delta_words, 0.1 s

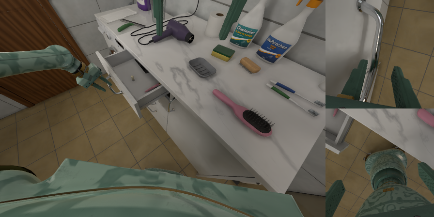R 55 99 234, 0 100 0, 99 0 -14, 110. L -311 452 410, 40 91 13, -73 40 -55, 37. Camera 1265, 0 86 51, 100 0 0

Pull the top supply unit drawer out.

R right 0 L right 10 down 20 away 3 tipaway 0
